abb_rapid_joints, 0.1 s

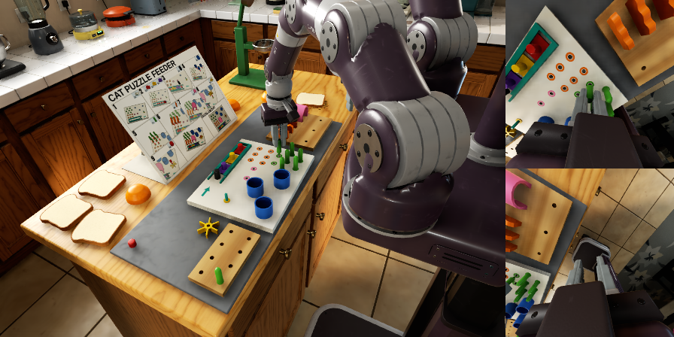R joints 46 32 12 136 -30 1 35, 240 -375 134, -1 0 -100, -78 -63 1, 27. L joints -46 58 16 68 0 38 -4, 405 -166 84, 0 0 -100, -77 -64 0, 13. Torso joints 921. Base. Camera 56 564 640, 41 -66 -63, -87 -48 -6
T_ROB_R: MoveAbsJ [45.5,32.2,11.6,135.5,-29.8,0.9,35.1], vmax, fine, tool0;
T_ROB_R: g_MoveTo 26.9;
T_ROB_L: MoveAbsJ [-45.9,57.7,16.3,67.5,-0.3,38.3,-4.2], vmax, fine, tool0;
T_ROB_L: g_MoveTo 12.8;
Set_torso [920.6];
Set_base [0.0,0.0,0.0];

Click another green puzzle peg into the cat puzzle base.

T_ROB_L: MoveAbsJ [-45.9,59.6,16.7,66.5,-0.3,36.9,-4.2], vmax, fine, tool0;
T_ROB_L: g_MoveTo 0.0;
